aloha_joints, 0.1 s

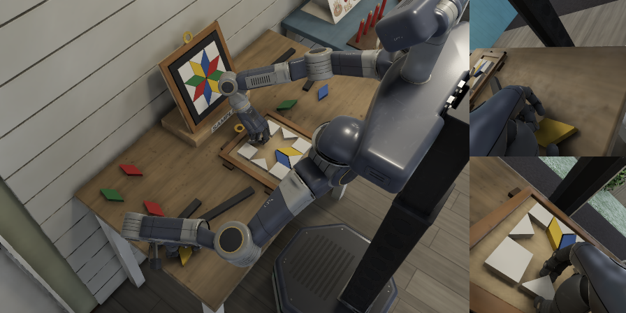R joints -9 64 -73 31 86 -106 -140, 451 1 26, 0 0 -100, -100 -1 0, 27, tips 15 25 124, 24 67 125, 6 67 125, -10 41 58, -22 41 52. L joints 69 66 -93 43 95 -102 -147, 358 483 8, 0 0 -100, 55 84 0, 28, tips 16 -17 107, 16 -77 108, 6 -43 74, -10 -40 66, -22 -39 59. Torso joints 629. Base. Camera -108 822 1243, 37 -46 -80, -78 -62 0
[1.202, 1.156, -1.617, 0.746, 1.659, -1.788, -2.574, 0.29, 0.016, -0.017, 0.107, 0.016, -0.077, 0.108, 0.006, -0.043, 0.074, -0.010, -0.040, 0.066, -0.022, -0.039, 0.059, -0.158, 1.125, -1.271, 0.547, 1.496, -1.845, -2.444, 0.28, 0.015, 0.025, 0.124, 0.024, 0.067, 0.125, 0.006, 0.067, 0.125, -0.010, 0.041, 0.058, -0.022, 0.041, 0.052, 0.629, 0.000, 0.000, 0.000]

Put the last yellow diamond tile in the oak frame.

[1.202, 1.157, -1.617, 0.745, 1.659, -1.788, -2.574, 0.29, 0.016, -0.016, 0.107, 0.016, -0.077, 0.108, 0.006, -0.043, 0.074, -0.010, -0.040, 0.066, -0.021, -0.039, 0.060, -0.162, 1.126, -1.270, 0.541, 1.496, -1.844, -2.447, 0.13, 0.016, 0.032, 0.123, 0.024, 0.064, 0.124, 0.006, 0.064, 0.124, -0.010, 0.042, 0.058, -0.021, 0.040, 0.053, 0.629, 0.000, 0.000, 0.000]
